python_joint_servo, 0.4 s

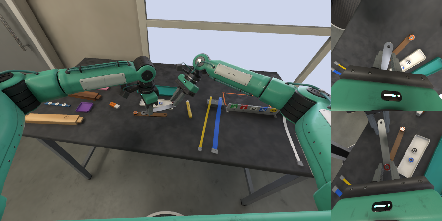R joints 77 30 -81 78 -63 77 -73, 632 -58 95, -28 58 -77, 90 43 -1, 21. L joints 87 26 -90 98 87 -89 7, 578 59 92, 0 0 -100, 91 42 0, 24. Torso joints 624. Camera 136 -3 564, 68 -2 -73, -3 -100 0
right.servo_j([1.350, 0.528, -1.410, 1.362, -1.107, 1.342, -1.266])
right.gripper.move(0.021)
left.servo_j([1.516, 0.446, -1.579, 1.702, 1.511, -1.547, 0.115])
left.gripper.move(0.024)
torso.move(0.624)

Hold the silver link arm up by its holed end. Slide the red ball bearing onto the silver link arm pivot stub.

right.servo_j([1.343, 0.527, -1.406, 1.354, -1.098, 1.345, -1.274])
right.gripper.move(0.000)
left.servo_j([1.515, 0.449, -1.577, 1.705, 1.510, -1.542, 0.114])
left.gripper.move(0.000)
